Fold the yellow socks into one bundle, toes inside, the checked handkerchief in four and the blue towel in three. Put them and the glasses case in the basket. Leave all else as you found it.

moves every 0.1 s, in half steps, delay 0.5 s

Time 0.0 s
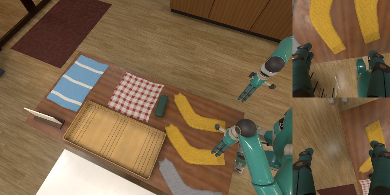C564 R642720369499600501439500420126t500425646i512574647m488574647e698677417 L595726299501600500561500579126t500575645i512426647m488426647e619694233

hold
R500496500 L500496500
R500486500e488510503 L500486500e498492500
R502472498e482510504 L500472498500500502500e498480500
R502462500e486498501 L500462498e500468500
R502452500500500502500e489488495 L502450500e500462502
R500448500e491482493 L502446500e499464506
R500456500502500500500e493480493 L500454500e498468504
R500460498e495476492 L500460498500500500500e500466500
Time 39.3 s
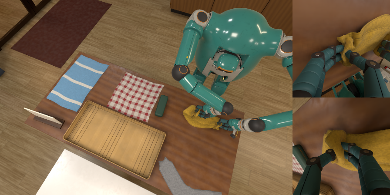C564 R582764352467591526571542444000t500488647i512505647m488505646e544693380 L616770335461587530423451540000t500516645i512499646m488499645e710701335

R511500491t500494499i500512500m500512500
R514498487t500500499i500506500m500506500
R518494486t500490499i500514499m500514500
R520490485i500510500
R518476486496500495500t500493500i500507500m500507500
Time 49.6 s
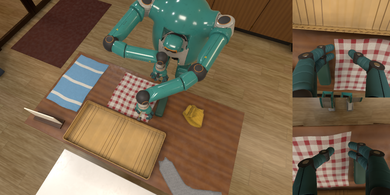C564 R518753405500600500592500461031t500475645i512524647m488523646e449691429 L493755347501600500408501540032t500525645i512476647m488476647e563686375

B499476499
B499479499
B499481500
B499484500
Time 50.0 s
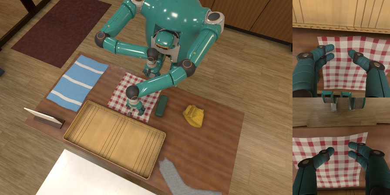C564 R506752412500600500592500461031t500475645i512524647m488523646e437691436 L481755353501600500408501540032t500525645i512476647m488476647e550686382

B500487499
B500491499
B500494500
B500496500
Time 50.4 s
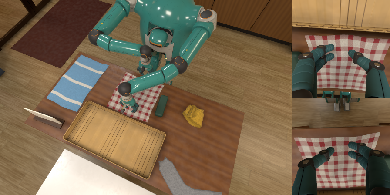C564 R497752416500600500592500461031t500475645i512524647m488523646e428691441 L471755358501600500408501540032t500525645i512476647m488476647e541686386

hold
hold
hold
R502502499 L500504500
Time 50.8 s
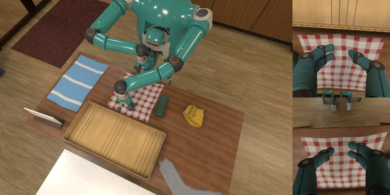C564 R492753419500600500592500461031t500475645i512524647m488523646e422691443 L467755360501600500409501540032t500525645i512476647m488476647e535686389

R499524494 L500526500
R499550487499502498500 L498550501
R501560484 L497560499
R501552484 L499554498499500498500
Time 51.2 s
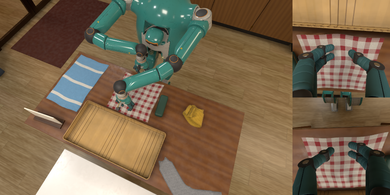C564 R492753419500600500592500460031t500475645i512524647m488523646e421691444 L466755360501600500409501540032t500525645i512476647m488476647e534686389

R500540491499502498500 L499540498
R500528496 L500528500
R500518500 L500518500
R500512500 L500512500
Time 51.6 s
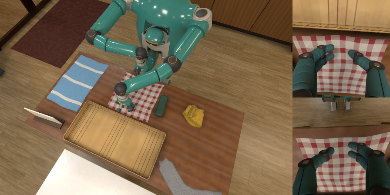C564 R492759417501600500592499460031t500475645i512524647m488523646e422695444 L466762360501600500408501540032t500525645i512476647m488476647e533689390

R500508500 L500508500
R500506500 L500508500
R500506500 L500508500
R500508500 L502510499
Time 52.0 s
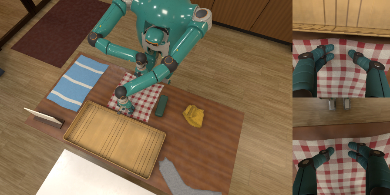C564 R492767415502600500591498459031t500475645i512524647m488523646e423700445 L466770360502600500408502540032t500525645i512476647m488476647e530694394

R500508500 L502508499
R500508500t500503500i500497500m500497500 Lt500498501i500504500m500504500
R501508502t500504500i500495500m500496500 L503508501t500497501i500506500m500506500
R503506503 L503508503t500496501
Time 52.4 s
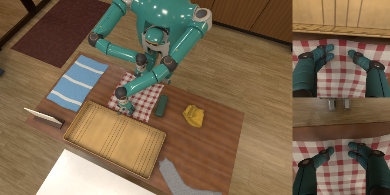C564 R492769415502600500591498459031t500475645i512524647m488523646e423701445 L466771360501600499409501540031t500524645i512476647m488476647e529695395

Rt500504500i500495500m500496500 Lt500496501i500506500m500506500
Rt500503501i500495500m500496500 Lt500496501i500506500m500506500
R500504500t500503501i500495500m500496500 L504506498t500496500i500506500m500506500
Rt500503501i500495500m500496500 Lt500495500i500506500m500506500
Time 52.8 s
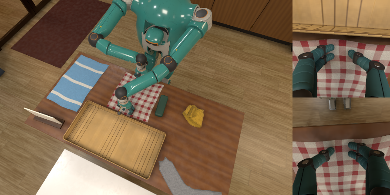C564 R492769415501600500591499459029t500476645i512523647m488522646e423701445 L466771360501600499409501540029t500523645i512477647m488477647e529695395

Rt500504500i500495500m500496500 L504506498t500495500i500506500m500506500
Rt500504500i500495500m500496500 Lt500495500i500506499m500506499
Rt500504500i500495500m500496500 Lt500495500i500506499m500506499
Rt500504500i500495500m500496500 Lt500495500i500506499m500506499
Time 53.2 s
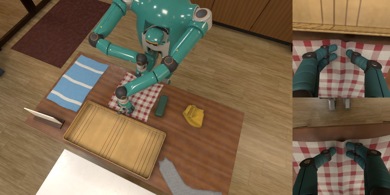C564 R492769416501600500591499459020t500480645i512517647m488518646e424701445 L466771361501600500409501540018t500519646i512484647m488484647e530695394

Rt500503501i500495500m500496500 Lt500496501i500505500m500505500
Rt500503501i500495500m500496500 Lt500497500i500504500m500505500
Rt500503501i500495500m500496500 L502506499t500496500i500505500m500505500
R500506500t500504500i500495500m500496500 L502508499t500501500i500506500m500506500
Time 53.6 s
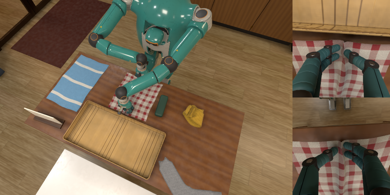C564 R492769416501600500591499459011t500485645i512512647m488513646e424701445 L466771361501600500408501540007t500513645i512490647m488489647e530695394

Rt500505500i500494500m500496500 Lt500495498i500504498m500504498
Rt500499500m500495500 Lt500484492i500513493m500513493
Rt500500499i500498499m500495500 Lt500473486i500519489m500520489
Rm500494500 Lt500471483i500522487m500522487
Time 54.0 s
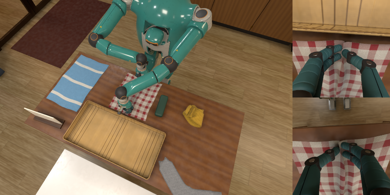C564 R492769416501600500591498459002t500489645i512507647m488509646e423701445 L466771361501600499409501540000t500510646i512494647m488494647e530695394

Rt500507498i500494498m500496498
Rt500518493i500486494m500489494 Lt500474484m500520488
Rt500527486i500478489m500482489
Rt500529483i500476487m500479488 Li500521488
Rt500528483
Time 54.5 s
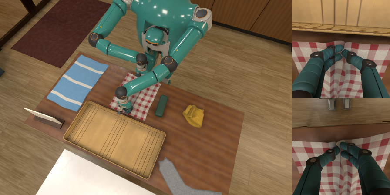C564 R493769416502600499591498459000t500488646i512504648m488506647e424701445 L466771361501600499409501540000t500509645i512496646m488496646e530695394

hold
hold
R497482503500500500500 L500484500
R493460503 L496462502
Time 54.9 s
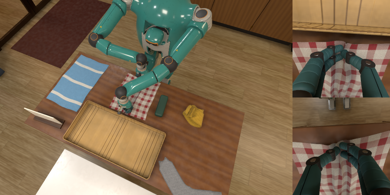C564 R492769415502600499591498459000t500490646i512503647m488504647e423701445 L466772361501600499409501540000t500507644i512497646m488498646e530695394

R490446502 L492444502
R492450506 L491446504
R495470504 L495468504
R498490501
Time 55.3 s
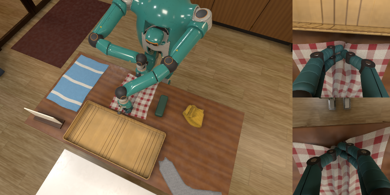C564 R492770415502600499591498459000t500492645i512500646m488503646e423702445 L466772361501600499409501540000t500507644i512497646m488498646e530695394

hold
hold
L500500500m500519489
hold
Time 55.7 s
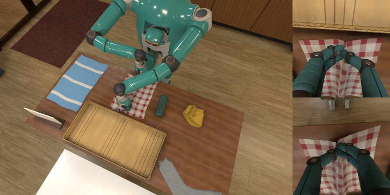C564 R491760416502600499591498459000t500492644i512500646m488503646e421696445 L465762362502600499409502540000t500506644i512497646m488498645e531690392

R500498500502500499500 L498498501
R494480501510500498500 L493480503
R485458500517500494500 L485458507
R477436502524500491500 L479436512499500503500
R471424504531500490500 L473426517502500504500
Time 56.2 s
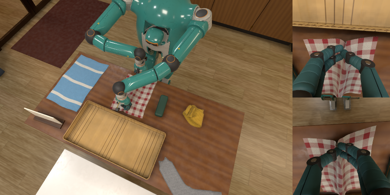C564 R490758416502600499591498459000t500492644i512500646m488503646e421695445 L464761362502600499409502540000t500506644i512497646m488498645e531689392

R466422507529498496500 L468422517504500509500
R463428510527496505500 L463428519507500515500
R458434515524492518500e506442489 L460434518510500522500
R461446516519490527500e516424482 L460446518513500529500
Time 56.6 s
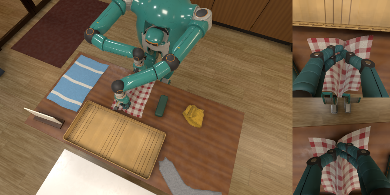C564 R489754416504600506591499459000t500492644i512499646m488503646e419693446 L463756362502600499409502540000t500506644i512497646m488498645e530686392

R485480507514490531500t500525485e540432466 L485480507515502533500
R517516494510492533500e570456451 L516518493515502533500
R543544483508492532500e595474439 L544548480514500531500
R553556476505492531500e608494442 L555558475511500528500
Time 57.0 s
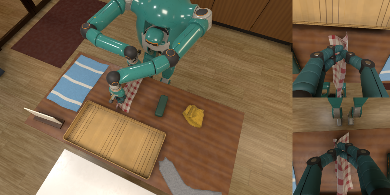C564 R482737419506596526592505460000t500493644i512499646m488503646e417685446 L456740366495600502409495540000t500506644i512497646m488498645e529678392

R554562478501494526500e603518451 L557564476510500522500
R553558480495496522500 L552558479508500518500
R552558483491496519500 L550560479507502515500
R553556480490498518500 L552558479506502513500
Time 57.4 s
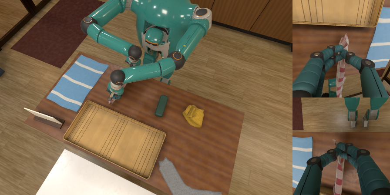C564 R478732421484592536590528468000t500493644i512499646m488503646e425672439 L452735368473596512413471539000t500506644i512497646m488498645e539680386

R553556480490498518500 L552556479506500513500
R553556482490498518500 L552556479506500513500
R552556483490498516500 L550556479505500511500
R549554482490498516500 L549556478504500509500
